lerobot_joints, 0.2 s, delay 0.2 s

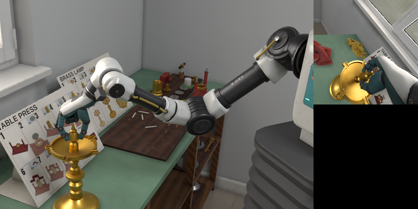R joints 33 24 88 11 -86 18, 571 -418 266, 0 1 -100, 93 -37 0, 25, tips 15 27 124, 24 67 125, 6 67 125, -9 40 60, -21 40 55. Torso joints 443. Base. Camera 811 572 834, -42 -81 -41, -90 44 5
{"j1.pos": 33.2, "j2.pos": 23.7, "j3.pos": 88.1, "j4.pos": 11.0, "j5.pos": -86.2, "j6.pos": 18.0, "grip.pos": 26, "thumb_x.pos": 14.9, "thumb_y.pos": 27.0, "thumb_z.pos": 123.8, "index_x.pos": 24.2, "index_y.pos": 67.2, "index_z.pos": 125.3, "middle_x.pos": 6.1, "middle_y.pos": 67.4, "middle_z.pos": 125.3, "ring_x.pos": -9.5, "ring_y.pos": 40.0, "ring_z.pos": 59.8, "little_x.pos": -21.2, "little_y.pos": 39.9, "little_z.pos": 54.5, "t1.pos": 442.9, "forward.pos": 0.0, "left.pos": 0.0, "turn_left.pos": 0.0}

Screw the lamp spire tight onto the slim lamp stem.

{"j1.pos": 42.7, "j2.pos": 11.2, "j3.pos": 71.0, "j4.pos": -25.0, "j5.pos": -96.8, "j6.pos": 58.9, "grip.pos": 11, "thumb_x.pos": 15.8, "thumb_y.pos": 37.5, "thumb_z.pos": 121.1, "index_x.pos": 22.9, "index_y.pos": 60.6, "index_z.pos": 123.8, "middle_x.pos": 5.6, "middle_y.pos": 60.8, "middle_z.pos": 122.8, "ring_x.pos": -9.5, "ring_y.pos": 41.0, "ring_z.pos": 57.4, "little_x.pos": -21.1, "little_y.pos": 40.6, "little_z.pos": 52.9, "t1.pos": 442.9, "forward.pos": -0.1, "left.pos": -0.1, "turn_left.pos": 0.0}
